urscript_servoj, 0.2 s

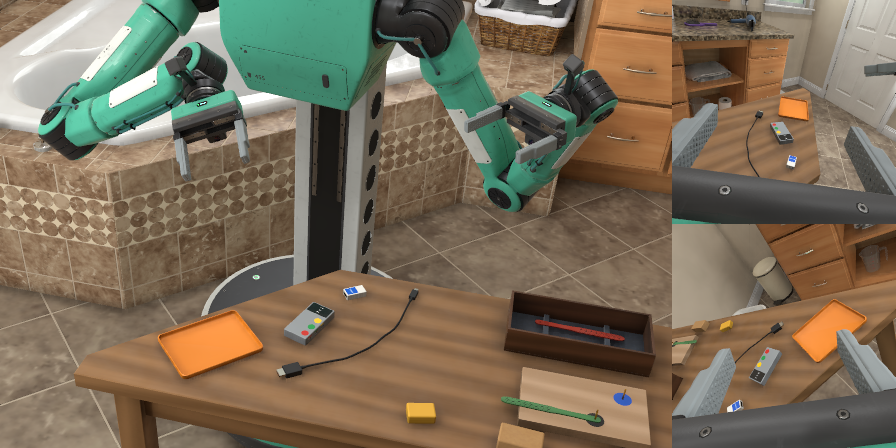R joints 49 21 -58 130 -165 77 65, 534 52 1015, 75 54 -38, 44 -84 -33, 88. L joints -14 26 69 134 -72 83 -31, 344 457 1067, 83 -54 -13, -55 -83 -1, 110. Torso joints 577. Camera 1556 671 1695, -77 -31 -55, -39 92 4
servoj([0.8601, 0.3600, -1.0086, 2.2716, -2.8726, 1.3409, 1.1388]) # right
rq_move(51) # right
servoj([-0.2489, 0.4566, 1.2051, 2.3429, -1.2513, 1.4406, -0.5476]) # left
rq_move(0) # left
set_torso([0.577])

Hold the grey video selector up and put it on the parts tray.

servoj([1.1144, 0.4170, -1.2817, 2.2353, -2.8608, 1.3186, 1.4343]) # right
rq_move(65) # right
servoj([-0.2484, 0.4585, 1.2068, 2.3419, -1.2491, 1.4413, -0.5462]) # left
